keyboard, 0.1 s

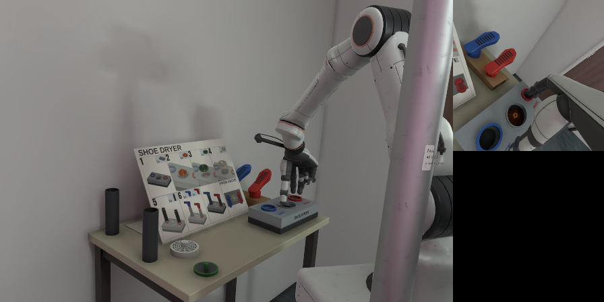R 251 376 1220, 0 100 0, 46 0 89, 133, tips 22 -12 176, 33 141 179, 9 144 178, -14 57 94, -30 55 85. Camera 481, 1 19 98, 100 -6 0

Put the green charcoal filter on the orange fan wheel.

> a3 r1 s5 x22 thumb 0 4 0 index 0 -3 0 middle 0 -4 0
